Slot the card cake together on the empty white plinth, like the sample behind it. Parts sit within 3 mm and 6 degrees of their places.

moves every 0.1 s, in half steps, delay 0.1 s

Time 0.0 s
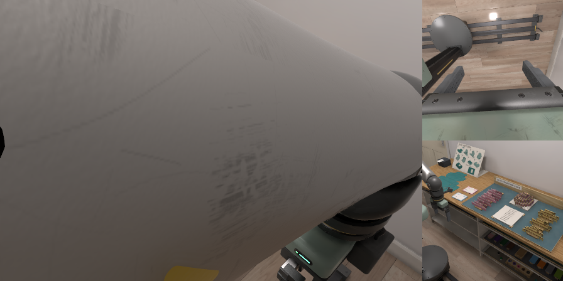C544 R531597287500600500576500565110e468499234

hold
B500497500
B500490500
B500480499
B500470499
B500460499
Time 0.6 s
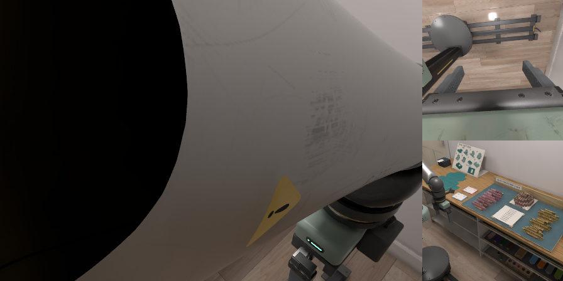C544 R535597291500600500576500565110e472499237

B500453499
B500446498
B500441498
B501437498
B501435498
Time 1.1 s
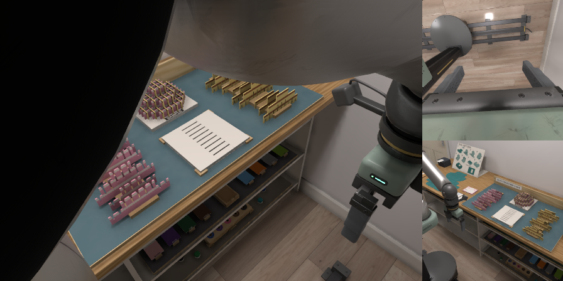C544 R558597310500600500576500565110e492499255

B500434498
B500435498
B501437498
B501441498
B501446498
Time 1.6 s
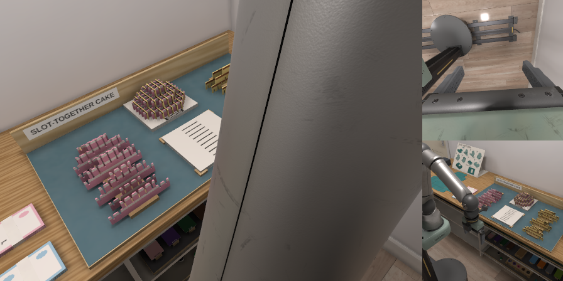C544 R589597335500600500577500564110e525499283

B501452498
B500459499
B501468499
B501478499
B500488500
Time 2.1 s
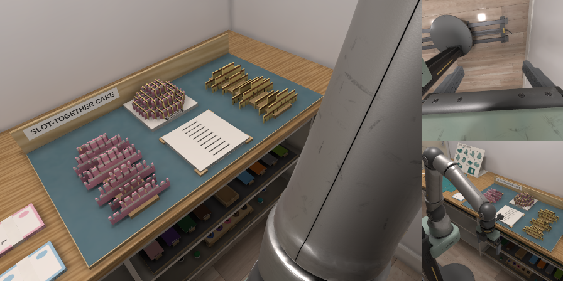C544 R604597348500600500577500564110e540499295

hold
hold
hold
hold
hold
hold
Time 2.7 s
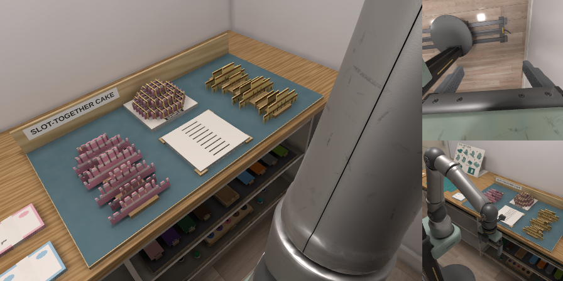C544 R605597349500600500577500564110e542499297

R476504504500506500460
R448508507500514500460
R423510512500520500460
R405514513500524500460
R391518517500528500464
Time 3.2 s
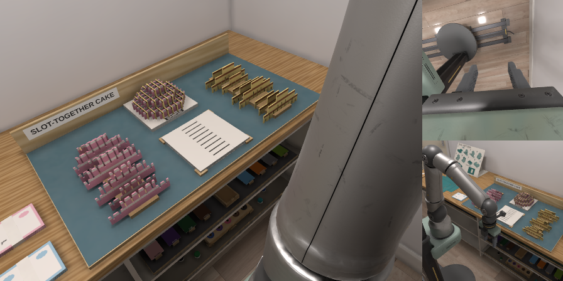C544 R592599351500600500584500554043e537498294

R381520518500532500500
R379520518500532500500
R377518518500532502500
R377518518500532502500
R377520518500532502500
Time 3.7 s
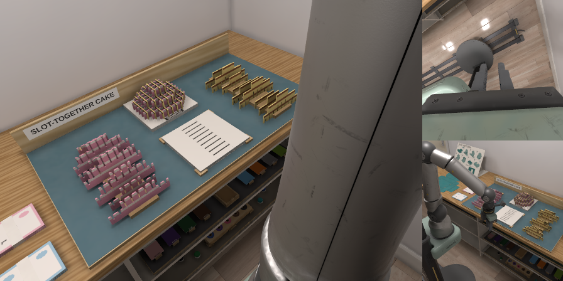C544 R555605356500600500597500524020e527496286

R379518518500532500500
R379518520500532500500
R377520520500532502500
R379520518500534502500
R379518518500534502500
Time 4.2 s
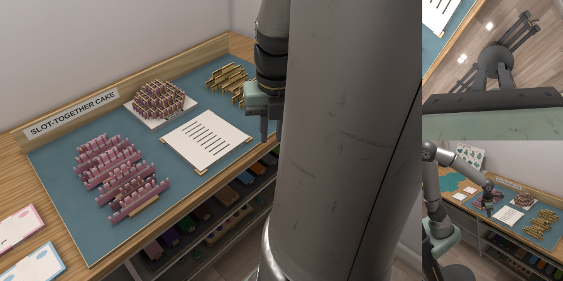C544 R525610360501600500600499496020e524496287

R377520520500532502500
R377520520500532502500
R377518520500532502500
R377518520500532502500
R377520520500532502500e477520571
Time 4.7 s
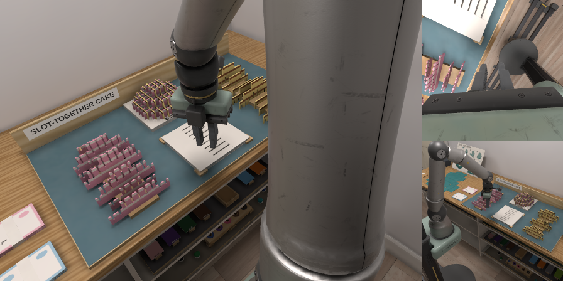C544 R491615364500600500594499466020e521498300

R377520520502532500500e469524571
R379520520502534500500
R377520518500534502500
R381520518500532502500
R395518516500528502500
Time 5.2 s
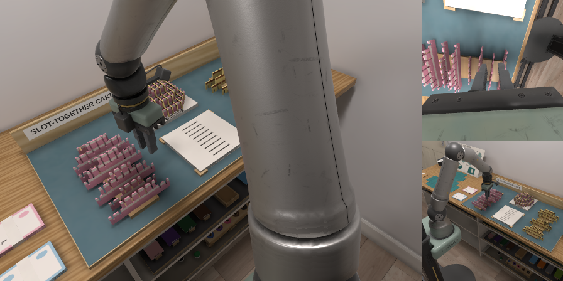C544 R456620369500600500579499438020e510505319

R409514515500524502500
R433510511502518500500
R454508506502512500500
R478502504
R494500503
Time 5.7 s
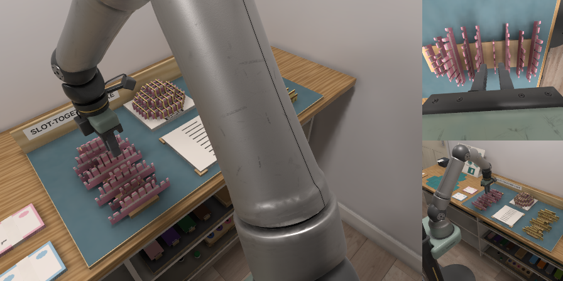C544 R436624372501600500566500425020e496514327

hold
hold
R499504488500502500500
R498512478
R496530484
R498548496
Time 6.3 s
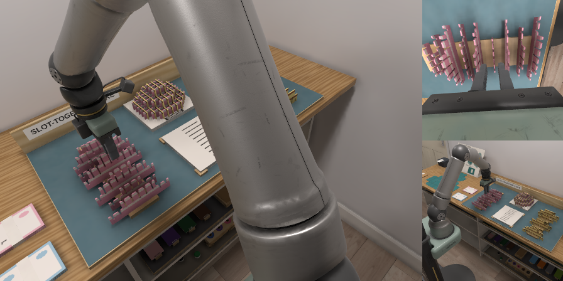C544 R436625370500600500566500425020e495513326

R500558500
R502558500
R500552500e488524525
R500544500e490520523
R500530500e491514513
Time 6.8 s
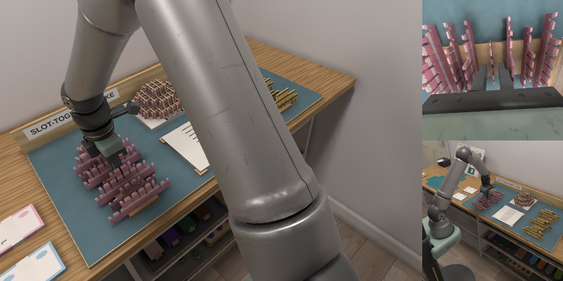C544 R436639369501600500566500425020e491519332

R500518500500500500480e495508507
Re498504502
hold
hold
R500496500
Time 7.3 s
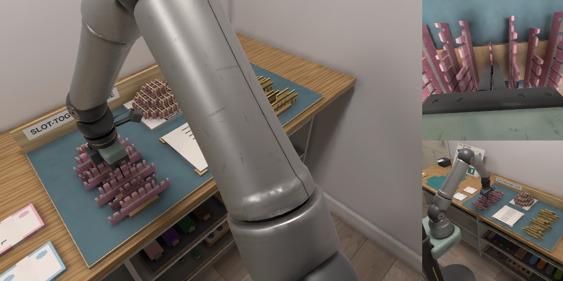C544 R436644369500600500566500425003e489521334

R500470500
R504440502
R528422515
R553418533
R580432540
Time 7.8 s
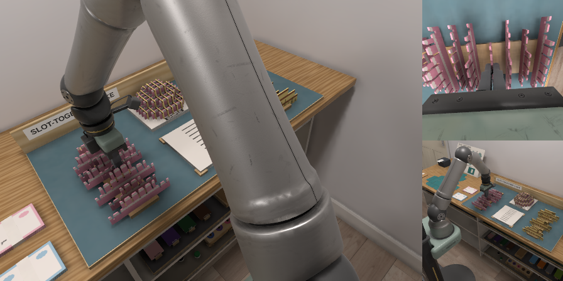C544 R438633371500600500566500425003e494516330

R596452541
R608476540
R614496537e556486497
R616514535
R614526533
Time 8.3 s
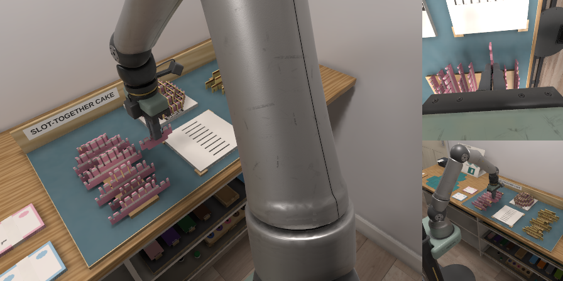C544 R469622383500600500566500425002e513508326

R609536529
R605542526
R592546521
R572546517
R543542510
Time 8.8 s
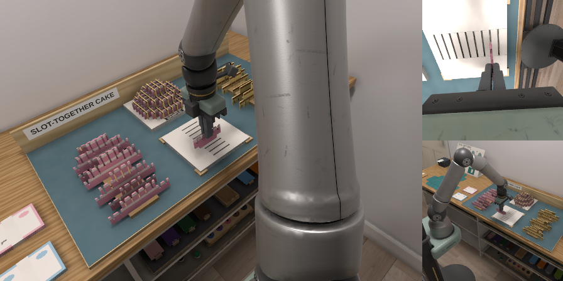C544 R495632390500600500566500425002e521510330

R518534504
R506520501
hold
hold
hold
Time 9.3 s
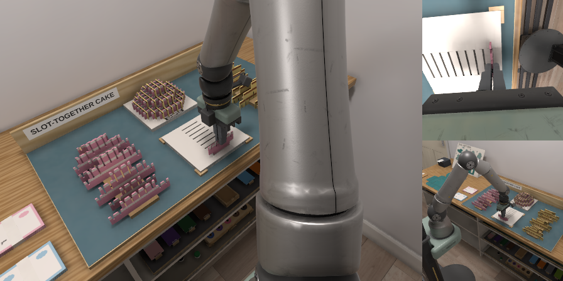C544 R501639391500600500566500425002e523513335

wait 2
R500502500
R502506500
R502508500
R500510500
R500512500
R502516500
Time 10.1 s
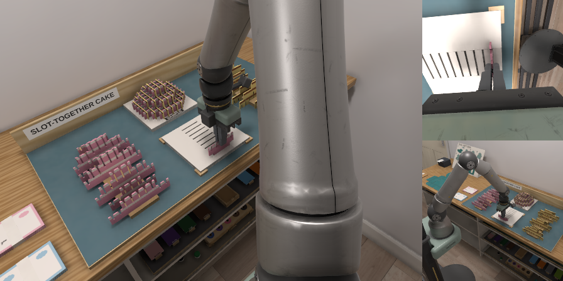C544 R501640391501600500566500425002e522514335

R500512500
R500508500
R500508500500500500500
R500500500
hold
hold
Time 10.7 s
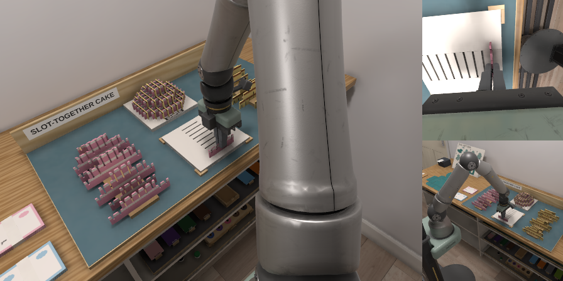C544 R501642391500600500566500425002e522514336

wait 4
R500504500
R500506500
R500508500
hold
hold
R500500500
hold
hold
hold
R500500500500500500510
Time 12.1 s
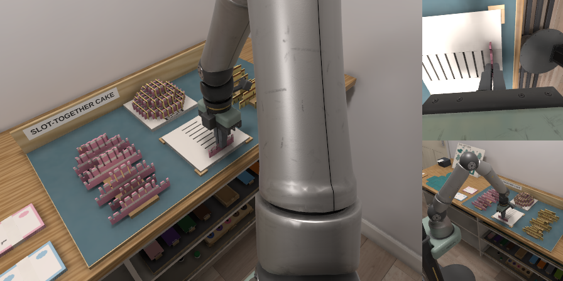C544 R501642391500600500566500425002e522514336

R500500500500500500507
R500498500
R500480500
R496460500
R474444503
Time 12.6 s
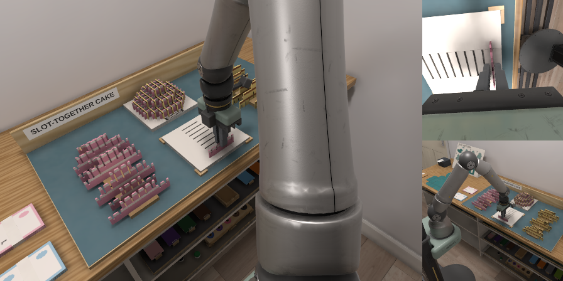C544 R501639391500600500566500425009e522514335

R448438505
R418446508
R397460512
R383474515
R381482514500500500511
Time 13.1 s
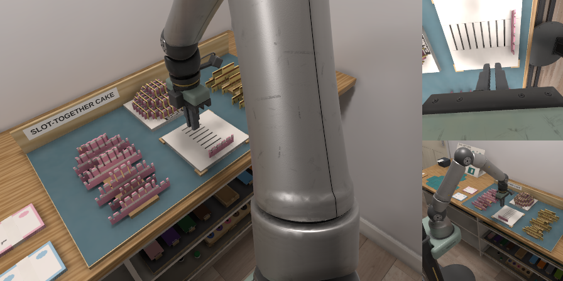C544 R477624394500600500566500425009e513512331

R381490514e453526529
R381494514
R381500516
R379504514
R381508514
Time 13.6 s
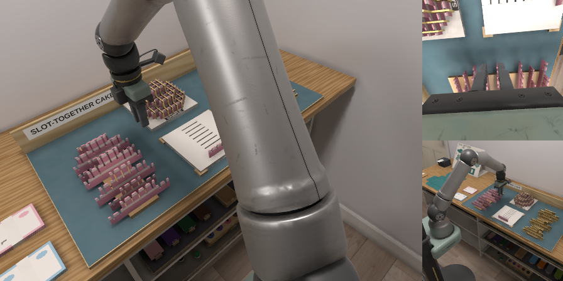C544 R447623397501600500566499425020e501519337

R383510513
R383518513
R387524513
R407536511
R433544509
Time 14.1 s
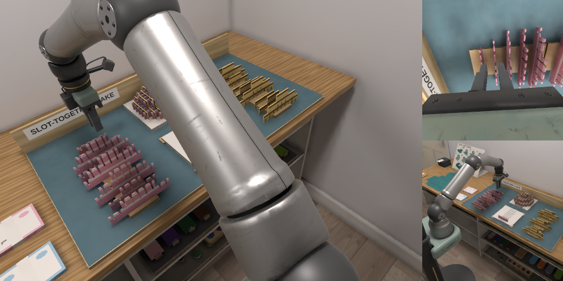C544 R413629400501600500566499425020e477540345

R464546505
R488540503
R500522502500502502500
R502506500
hold
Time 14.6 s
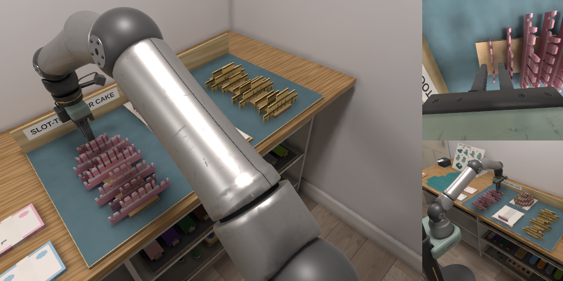C544 R408637401500600500565500424020e472547346

hold
R500522500e503512508
R500540500
R502534502
R500516500500498500480
